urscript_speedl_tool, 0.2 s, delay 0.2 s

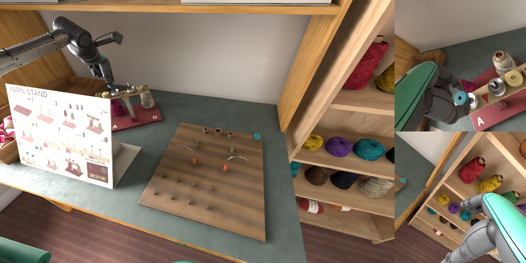R 428 73 139, -1 100 0, 21 0 98, 96, tips 15 -12 123, 21 106 124, 4 106 125, -13 107 122, -28 104 102. L -344 289 578, 1 100 1, 33 0 -94, 11, tips 15 -30 124, 15 -67 125, 7 -45 70, -10 -42 63, -22 -41 56. Base. Head 12 39. Camera 508, -1 70 72, 100 2 0

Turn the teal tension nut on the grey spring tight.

speedl(in_tool([0.000, 0.000, 0.000, 0.00, 0.00, 0.00]), a=5) # right
rq_move(0) # right
set_thumb([0.000, 0.000, 0.000]) # right
set_index([0.000, 0.000, 0.000]) # right
set_middle([0.000, 0.000, 0.000]) # right
set_ring([0.000, 0.000, 0.000]) # right
set_little([0.000, 0.000, 0.000]) # right
speedl(in_tool([0.000, 0.000, 0.000, 0.00, 0.00, 0.00]), a=5) # left
rq_move(255) # left
set_thumb([-0.009, -0.010, 0.001]) # left
set_index([0.014, 0.003, 0.001]) # left
set_middle([0.000, 0.000, 0.000]) # left
set_ring([0.000, 0.000, 0.000]) # left
set_little([0.000, 0.000, 0.000]) # left
set_base([0.000, 0.000, 0.00])
set_head([0.00, 0.00])
